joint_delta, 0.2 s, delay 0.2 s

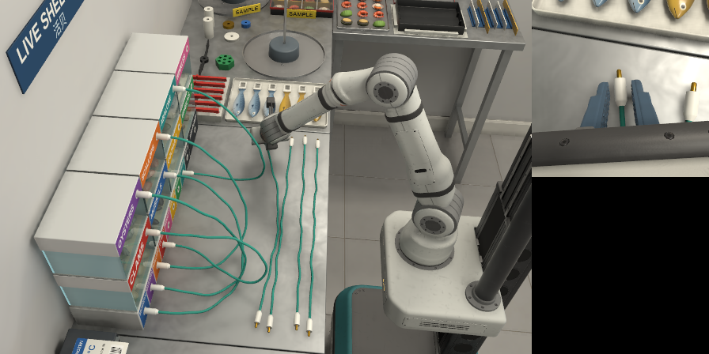R joints 19 23 115 -65 36 108, 541 -289 24, 18 -62 -76, -96 -28 0, 24. Torso joints 377. Base. Camera 423 950 1181, 6 -68 -73, -99 -10 1

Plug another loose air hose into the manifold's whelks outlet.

R500510503483495521500
